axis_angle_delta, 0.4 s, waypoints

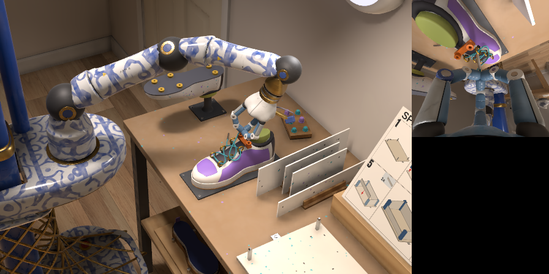R 493 -266 173, -34 24 -91, -88 -42 21, 0, tips 0 -7 134, 6 4 134, -6 4 134. Base. Camera -209 -1454 1313, 34 69 -65, 90 -43 2

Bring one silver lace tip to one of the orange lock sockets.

position: -0.1 0.0 0.0; rotation: -0.65 -0.76 0.00 0.1; thumb: 0.0 0.5 -0.3; index: -0.5 -0.4 -0.4; middle: 0.5 -0.3 -0.4
base: 0.9 -0.1 0.0
